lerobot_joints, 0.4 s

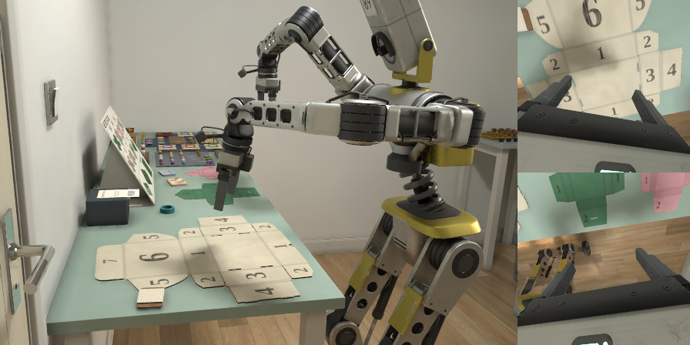R joints 137 -6 102 108 -134 -73 -90, 271 -492 272, 0 0 -100, 0 -100 0, 110. L joints 95 19 -95 77 91 -78 32, 537 40 149, 15 -11 -98, -46 -89 3, 110. Torso joints 404. Base. Camera 799 1144 497, -29 -93 -25, -96 29 3
{"right_j1.pos": 136.9, "right_j2.pos": -5.5, "right_j3.pos": 102.3, "right_j4.pos": 107.9, "right_j5.pos": -134.3, "right_j6.pos": -72.7, "right_j7.pos": -90.0, "right_grip.pos": 100, "left_j1.pos": 95.2, "left_j2.pos": 18.7, "left_j3.pos": -94.9, "left_j4.pos": 77.5, "left_j5.pos": 91.2, "left_j6.pos": -77.7, "left_j7.pos": 31.9, "left_grip.pos": 100, "t1.pos": 404.3, "forward.pos": 0.0, "left.pos": 0.0, "turn_left.pos": 0.0}

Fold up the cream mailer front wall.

{"right_j1.pos": 136.9, "right_j2.pos": -5.6, "right_j3.pos": 102.3, "right_j4.pos": 107.8, "right_j5.pos": -134.4, "right_j6.pos": -72.8, "right_j7.pos": -90.0, "right_grip.pos": 100, "left_j1.pos": 96.0, "left_j2.pos": 16.5, "left_j3.pos": -94.6, "left_j4.pos": 74.0, "left_j5.pos": 96.0, "left_j6.pos": -85.1, "left_j7.pos": 47.2, "left_grip.pos": 100, "t1.pos": 404.0, "forward.pos": 0.0, "left.pos": 0.0, "turn_left.pos": 0.0}
